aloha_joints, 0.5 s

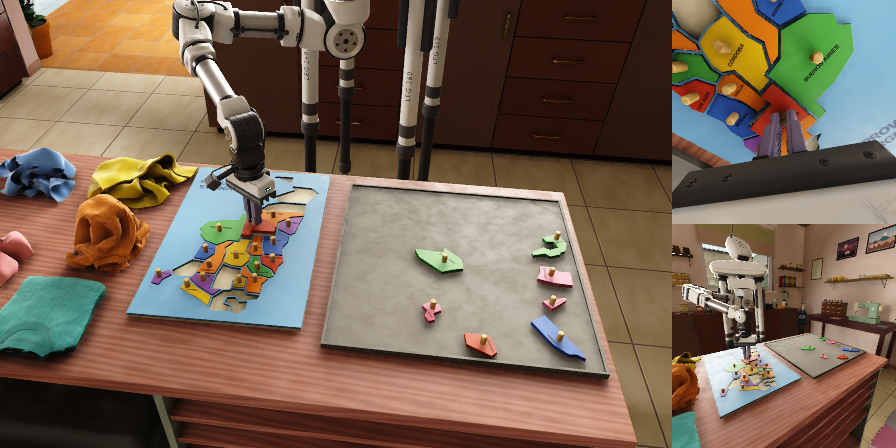R joints 56 101 -104 113 -85 73 72, 694 -9 821, 0 0 -100, -29 -96 0, 9. Torso joints 604. Base. Camera 1524 566 1631, -70 -32 -64, -41 91 1
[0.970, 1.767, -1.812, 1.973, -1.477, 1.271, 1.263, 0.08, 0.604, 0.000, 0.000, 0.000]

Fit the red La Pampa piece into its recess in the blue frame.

[0.965, 1.757, -1.825, 1.970, -1.490, 1.262, 1.266, 0.00, 0.604, 0.000, 0.000, 0.000]
